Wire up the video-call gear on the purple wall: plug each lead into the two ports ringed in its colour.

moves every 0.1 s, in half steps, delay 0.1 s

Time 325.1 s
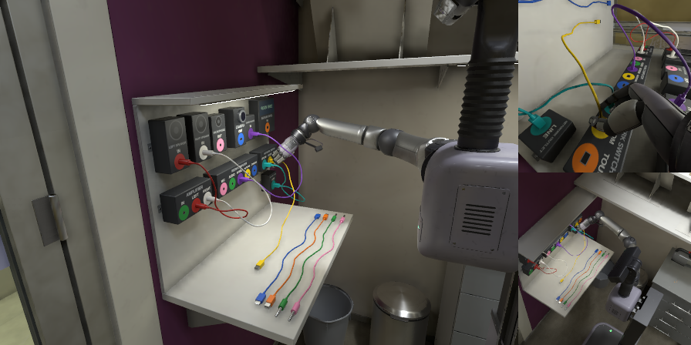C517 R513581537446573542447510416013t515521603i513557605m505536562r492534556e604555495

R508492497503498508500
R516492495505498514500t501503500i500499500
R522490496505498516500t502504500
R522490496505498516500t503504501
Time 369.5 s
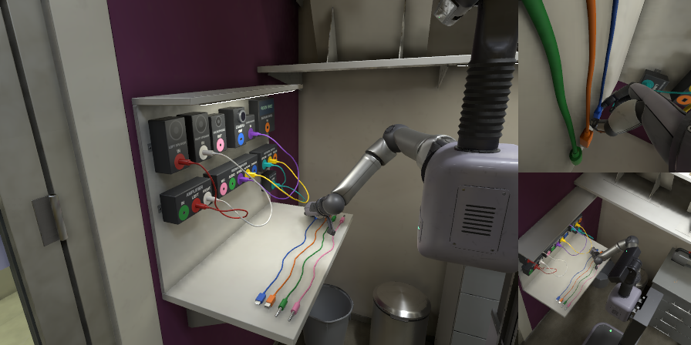C517 R549632525537561569412501547012t512522604i512556605m505537563r492534556e608552496

Rt501503500i501494500
Rt500503500i501494500
Rt500503501i501493500
Rt500501500i501495499m500500499
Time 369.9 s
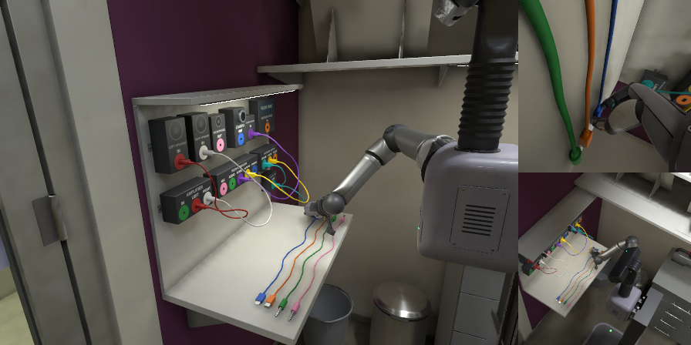C517 R549632525537561570412500547008t513524604i513553606m505537563r492534556e608552496

Rt500506498i501492497m500500498r500500498
Rt501511496i502488495m500500497
Rr500500497
R500492498t501512497i502488496m500500497
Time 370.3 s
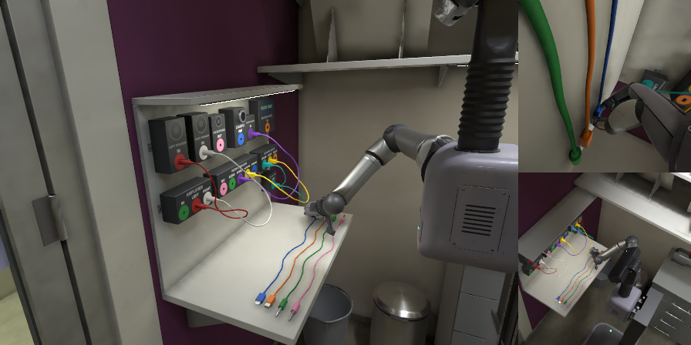C517 R549632525537561570412500547006t513525604i513551605m505537561r492534554e608552496

R500482498r500500498
R500468498t501510498i502489497m500500497r500500498
R500458498t501506498i501493498r500500498
R500464498t501505499i501494499m500500497r500500498
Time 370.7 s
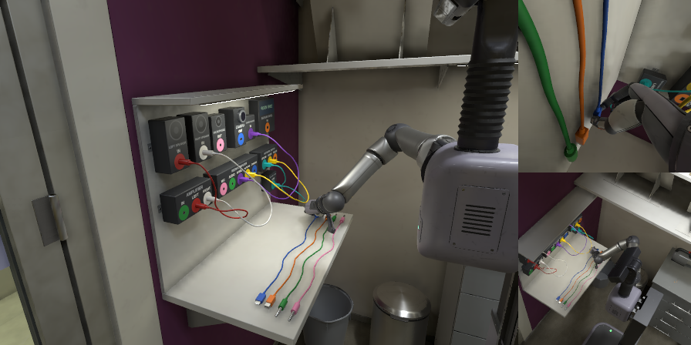C517 R550629525538562569412501547006t513525604i513551606m505537558r492534551e609551496

R500476498r500501498
Rm500500499
hold
hold
